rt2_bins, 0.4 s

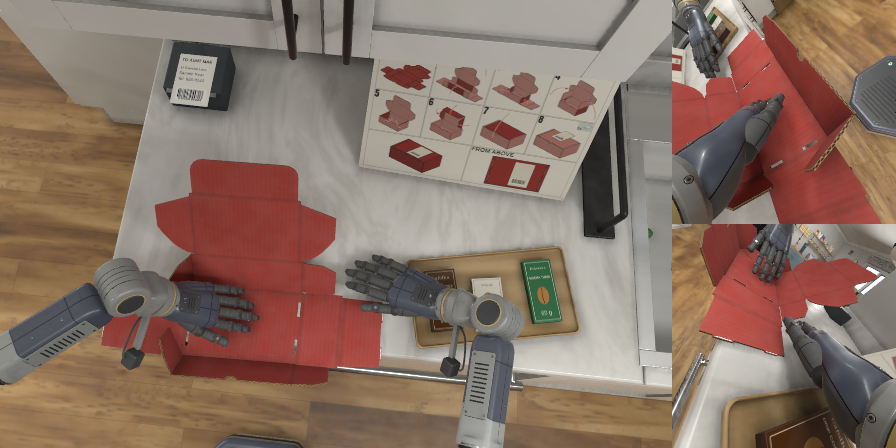R 574 -290 903, 7 22 -97, 31 92 23, 29, tips 56 104 74, 27 143 97, 5 153 102, -17 145 98, -40 123 85. L 498 78 929, 0 26 -97, -5 97 26, 30, tips 55 -104 74, 27 -142 99, 4 -156 99, -18 -145 97, -40 -123 85. Base. Camera 381 -194 1990, 30 3 -95, 11 -99 1

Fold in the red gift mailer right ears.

0 140 135 122 128 128 121 178 128 128 128 128 128 128 128 128 128 128 128 128 128 128 128 128 128 128 128 128 128 216 128 128 128 128 128 128 129 130 130 128 128 128 128 128 128 128 128 128
